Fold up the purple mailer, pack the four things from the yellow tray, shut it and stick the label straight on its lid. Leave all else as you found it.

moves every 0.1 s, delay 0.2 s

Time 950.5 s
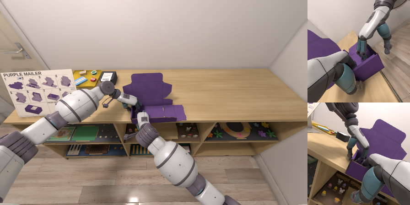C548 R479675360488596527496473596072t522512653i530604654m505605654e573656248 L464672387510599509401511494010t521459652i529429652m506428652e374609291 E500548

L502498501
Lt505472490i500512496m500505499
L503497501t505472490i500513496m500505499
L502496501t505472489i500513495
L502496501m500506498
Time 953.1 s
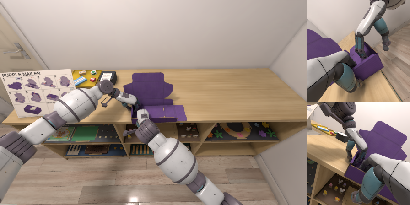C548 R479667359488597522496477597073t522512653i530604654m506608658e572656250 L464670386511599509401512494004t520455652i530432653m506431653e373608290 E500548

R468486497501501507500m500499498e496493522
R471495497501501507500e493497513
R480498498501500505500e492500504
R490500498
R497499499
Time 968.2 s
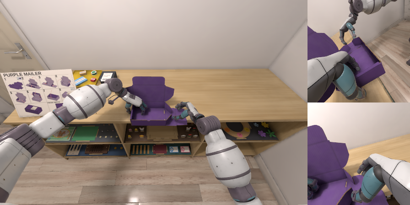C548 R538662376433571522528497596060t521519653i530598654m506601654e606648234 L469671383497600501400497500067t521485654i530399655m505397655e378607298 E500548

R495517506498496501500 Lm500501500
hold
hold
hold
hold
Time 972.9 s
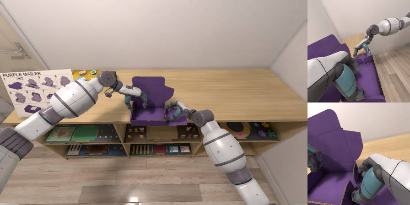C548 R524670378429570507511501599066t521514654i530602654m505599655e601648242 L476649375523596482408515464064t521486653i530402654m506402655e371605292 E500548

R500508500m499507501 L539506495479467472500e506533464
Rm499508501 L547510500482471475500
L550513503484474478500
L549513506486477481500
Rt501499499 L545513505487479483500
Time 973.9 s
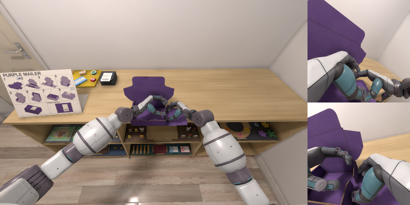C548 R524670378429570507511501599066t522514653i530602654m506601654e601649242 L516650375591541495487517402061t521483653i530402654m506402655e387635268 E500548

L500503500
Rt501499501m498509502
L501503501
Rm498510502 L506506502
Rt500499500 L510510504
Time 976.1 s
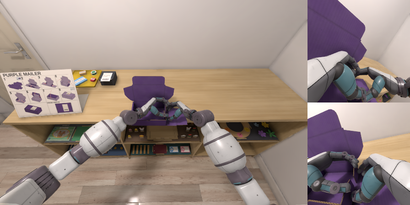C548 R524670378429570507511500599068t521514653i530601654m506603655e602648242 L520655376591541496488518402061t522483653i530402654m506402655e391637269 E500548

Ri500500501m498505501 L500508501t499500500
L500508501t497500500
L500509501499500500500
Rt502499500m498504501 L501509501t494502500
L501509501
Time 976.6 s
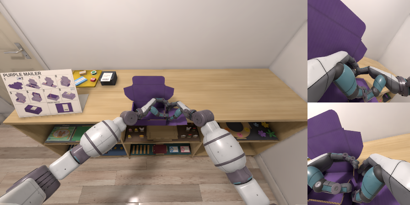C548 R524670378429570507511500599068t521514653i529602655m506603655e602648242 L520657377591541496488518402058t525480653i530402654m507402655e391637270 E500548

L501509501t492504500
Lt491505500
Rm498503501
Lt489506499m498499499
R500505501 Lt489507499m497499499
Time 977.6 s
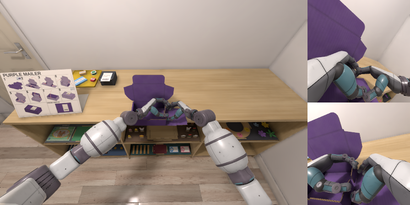C548 R528667377429570507511501599073t523512653i529603654m504607655e604647241 L520657377591541496488518402058t525480653i530402654m506402654e391637269 E500548

R538484474516510488500 Lt484509499
R532491470523514483500m501498500
R523497472526516482500 Lt483508499
R517502476526516482500 Lt483509499
R515508479524515482500 L500510499t483510498
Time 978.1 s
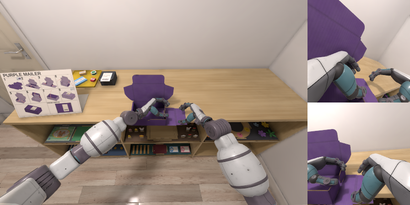C548 R545660367445577534524475594071t522512653i529604654m506604654e607647222 L520657377591541496488518402059t524481653i530402654m505401654e390637270 E500548

R514513481522514484500e420510443 Lt482510498m498500500
R512519483520513485500e420504454 Lt482510498
R507527490514510489500e433502473 L500511499m499499500
R502534501e455503493 Lt482510498
R499532513e477505510
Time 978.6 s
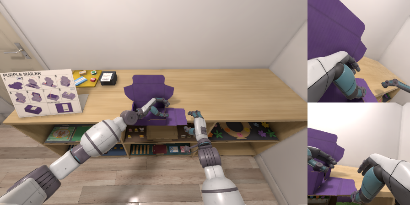C548 R554665358480565573531434568071t522512653i529604654m506603655e571654189 L520657377591541496488517402059t522481653i530402654m505402655e391637270 E500548

R500520522e491507520 L500511499t482510498
R500510524500500500500e498507523
R500507521e500505520 L500511498
R500503515e500503514 Lm499499500
Re500501506 Lt482510497m500499500
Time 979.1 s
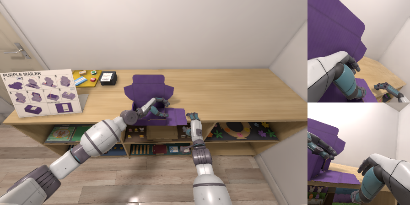C548 R554676367483563575531431565071t522512653i529604654m506603655e559657196 L520657377591541496488516402060t522482654i530402654m505402655e391637270 E500548

L500510498
hold
L501510498
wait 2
R499500500
R499499500 Lt482509497
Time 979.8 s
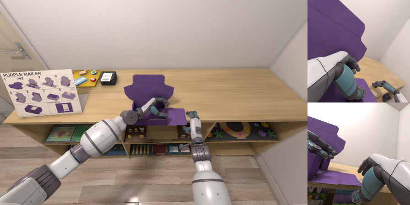C548 R554676368483563575531431565071t522512653i529604654m506603655e559657197 L520657378591541496488516402060t522483653i530402654m506402655e391637270 E500548

hold
hold
R500501501 Lt482509498
Lt488507499
R500492502500500501500 Lt497499500i500503500m500501500
R499480504499500503500 Lt499494500i500505500m500502500
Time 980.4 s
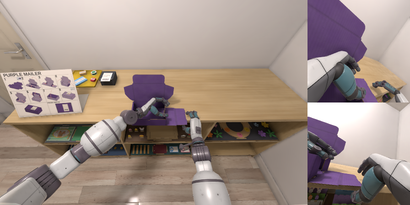C548 R554676368483564575531431565071t522512653i529604654m506603655e559657197 L520657378591541496488516402060t521483653i530402654m506402655e391637270 E500548

R500471506496500509500e528499507 Lt499495500i500504500
R501468506492499517500e539498511 Li500501500
R498467507490499523500e535499516 L501508500t496500500i500499500m499501500
R492469508489500526500t500501500e527500520 L500509500t495501500i500498500m499500500
R484474509488500526500e527499525 L499510500t495502500i500498500
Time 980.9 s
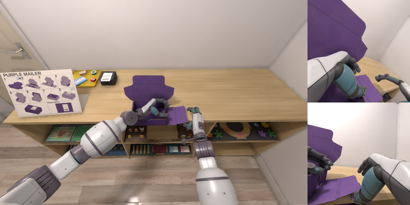C548 R554665369474565572539439569071t521512653i529604654m506603655e569657199 L520658377591541496488518402053t526478653i530406654m507402655e391637269 E500548

R479479511487499524500t501502500 L499510500t494503500i500498500
R479486510489498520500 L500511500
R481491509492498515500
R488497506495498509500 L499511500
R496500503498499503500t502501501 L500511500t492504500
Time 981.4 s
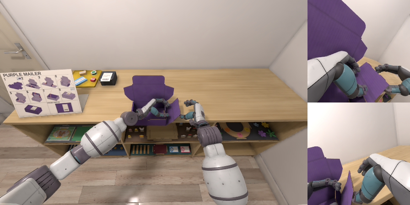C548 R543651373443560557558479579070t520513653i529604654m506603655e578657214 L520658377591541497488518402055t529478653i530403654m508402655e391637269 E500548

R507505499502501495500 L500511500
R517509495506502487500 Li500499500
R522516492510502480500
R522521491512502476500t501499500 Lm497500500
R518523493511501477500
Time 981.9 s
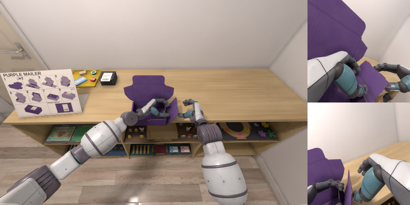C548 R546652373448562559556473578069t522514654i529604654m506603655e579656209 L520658377591541497488519402055t530477653i530403654m509402655e391637270 E500548

R512521496509500480500
R506514498505500488500t499499500
R502506500502500495500
hold
R500502502
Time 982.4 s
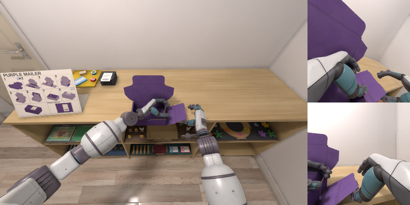C548 R554661370469565569543445571069t522514654i529604654m506603655e576656201 L520658377591541497488519402055t530477653i530402654m508402655e391637270 E500548

hold
hold
L500496501
L499490500t492500500i500505500m497505500
L491483501t495490499i500511499m499508499
L480480500500500502500t500477496i500518498m500511498
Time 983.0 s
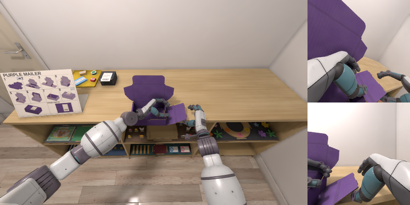C548 R554661369470565569543444571070t522513654i529604654m506603655e575656201 L520657377591541496488518402055t527478653i530402654m507402655e391637269 E500548

L471487498501500511500t502469493i500521496m500513497e487496490
L468498497501501520500t499506501i500496501m500500501e491499489
L479503498500500516500e495499494
L492502500500500507500
hold
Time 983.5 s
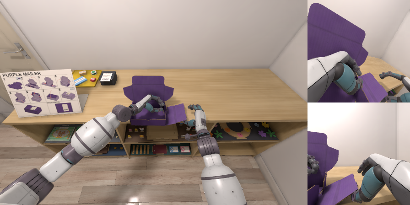C548 R554661369469565569543444571070t521513654i529604654m506603655e576656201 L508651376582557496484516403026t522461651i530417653m506413654e385635265 E500548

Lm500499500
hold
R500500500 L495500499501500505500
L479501499502500522500
L467503500503499533500
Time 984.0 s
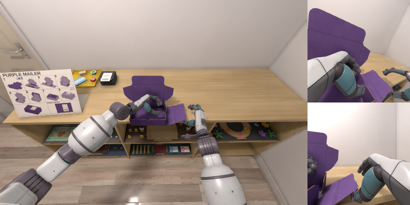C548 R554661369469565569543444571070t521513654i529604654m506603655e575656200 L507652376580559496484516403044t521474653i530410654m506409655e385635265 E500548

L470510501503499527500
L481519500501500516500
L490522500500500508500
L494521501
L495523500
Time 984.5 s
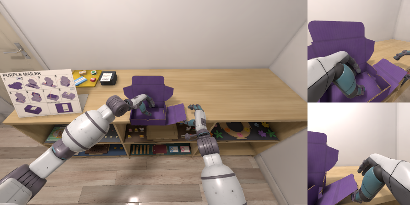C548 R554661369470565569543444571070t521513654i529604654m506603655e575656201 L493658376551586500479512403045t521474653i530409655m506409655e380630268 E500548

L495522500
L496519500
L496516501
L498509500
hold
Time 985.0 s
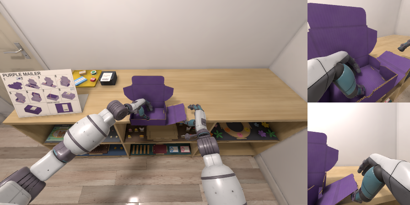C548 R554661370469565569543444571070t521513654i529604654m506603655e575656201 L491667376550587500479512403045t521474653i530409655m506409655e381631266 E500548

hold
L500501500
hold
L500502500
L500504500
L500506500
L500509499
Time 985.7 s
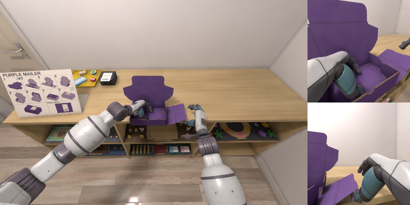C548 R554661370469565569543444571070t521513654i529604654m506603655e575656201 L490670377550586500479512403045t521474653i530409655m506409655e381632265 E500548

L501512499t499501500
L501514499
L501516500t498502501
Lm499501500
R500500502 Lt497502501
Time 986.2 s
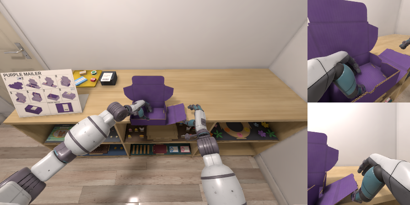C548 R554661370470565569543444571070t521513654i529604654m506603655e575656202 L490671378550586500479512403044t523474653i530409655m507408654e381632267 E500548

Lt496503501
Lm498501501
R499497504499500503500 L502516499t495503501
R494489506496501510500 L502518499
R488482508492502518500e506502515 Lt494504501m498502501
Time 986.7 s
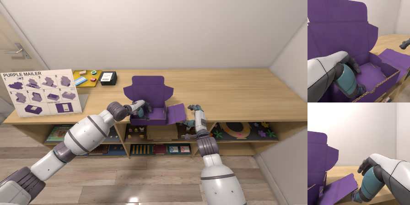C548 R554661370469565569543445571070t521513654i529604654m506603655e576656202 L490670378550586499478512403044t523474653i530409654m507409654e380631267 E500548

R482480510490501522500t500500499e509502522
R478481513489499523500e508502526
R475486514489496522500t501500499e507502528 L502519500t494505500
R473489514491494518500i500499501e512500529 Lt493505500
R473495513493490513500t501501500m500499500e524497528 Lt493505500
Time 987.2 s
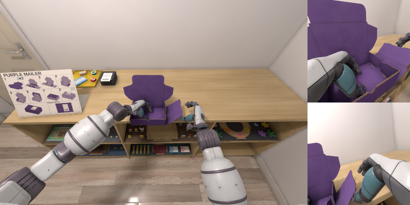C548 R546654372450562561557470577070t521513653i529604654m506603655e578657210 L490670378550586499478512403044t523473653i530409655m506409655e380631267 E500548

R474497512495488509500t501501501m500499500
R473498511498488504500t501505501i500497500
R471498509500490497500t501510500i500494499m500497499 Lt492505500
R470498508500492490500t502519498i500488499m500494499
R472499507500493485500t502519497i500488498m500492499
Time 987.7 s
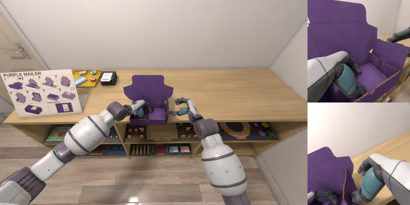C548 R530650377429555544547491588067t521514653i529602655m506603655e588655224 L490670378550586500478512403045t523475653i530409655m506410654e380631267 E500548

R475502508498492484500t503523496i500484498m500489499
R479505508496489483500t502512498m500490499 Lt492505500
R483506508494486483500t500486503i501504502m500498501 Lt491505501m499500501
R486506507494484484500t499484504i501506502
R487506506494483484500m500499501
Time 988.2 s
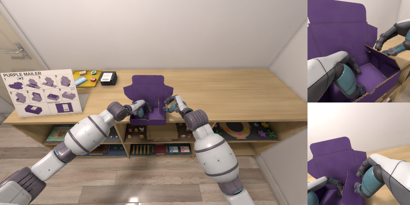C548 R517651379438572531529484594022t523543649i529582653m506590653e591653239 L490670378550586500479512403045t522475653i530409655m506410654e381632267 E500548

R488507504493481484500t499499501i500497500m500499500 Lt491505500
R489507504492480484500t500510498i499490498m500496499
R491508504489481484500t501516496i499487497m500495498 Lt490505500
R492509503484483484500t502524492i500483495m500491498 Lm499499500
R494508502481483483500t502517495i500489497
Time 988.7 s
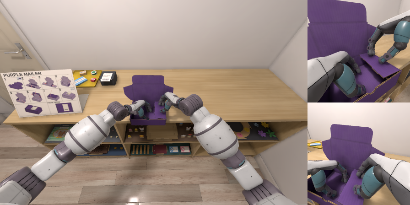C548 R511654379460592502490494599026t522538651i530582654m506588653e604640268 L490670378550586499479512403044t522474654i530409655m506410655e381632267 E500548

R496506502484481482500t501507498i500495499m500495500 Lt490506500
R498505502489478482500t498478507i500513504m499502503
R499504503494476482500m499503504
R499503503498474482500m499504504 Lt489507499m499500501
R499503503499473482500m499505504
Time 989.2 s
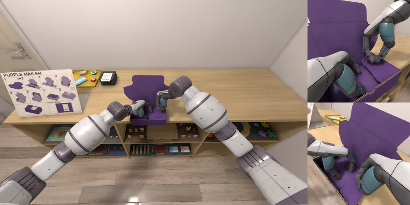C548 R511657377497596471459525588014t522545650i530577653m506581652e600626294 L490670378550586499479511403044t522474654i530409655m506409654e381632267 E500548

R500503504500473483500
R501504504500473484500m499506503
R502504504500473486500
R505504506499471492500m500506502
R508504509498469498500 Lt488506500
